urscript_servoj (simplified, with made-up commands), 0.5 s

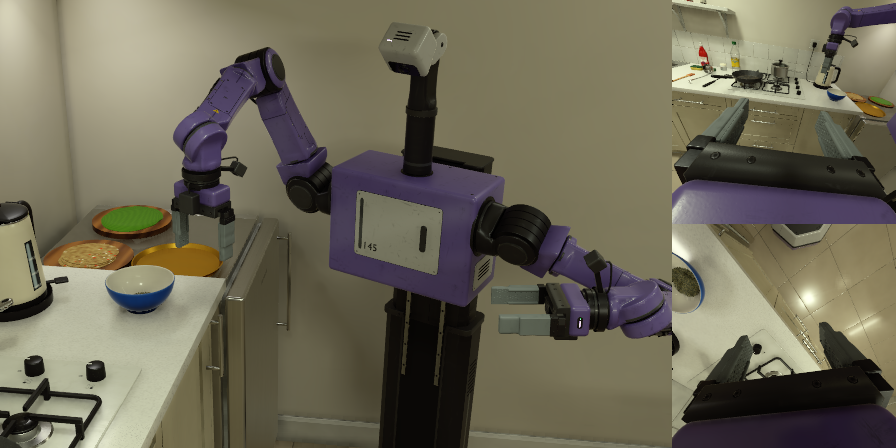R joints 166 18 18 95 131 92 172, 484 -223 315, 0 0 -100, 0 100 0, 94. L joints 152 112 49 111 128 75 -84, 450 343 340, 45 -89 -7, -89 -45 -5, 94. Torso joints 745. Base. Camera 1546 679 928, -80 -47 -38, -52 86 3
right: servoj([2.8922, 0.3066, 0.3189, 1.6656, 2.2931, 1.5977, 3.0086])
right: rq_move(0)
left: servoj([2.6553, 1.9573, 0.8589, 1.9439, 2.2412, 1.3068, -1.4671])
left: rq_move(0)
set_torso([0.745])
set_base([0.000, 0.000, 0.0000])

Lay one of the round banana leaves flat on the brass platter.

right: servoj([2.8936, 0.3078, 0.3182, 1.6684, 2.2929, 1.5962, 3.0094])
left: servoj([2.6562, 1.9563, 0.8582, 1.9431, 2.2419, 1.3057, -1.4673])
set_base([0.000, 0.000, -0.3070])
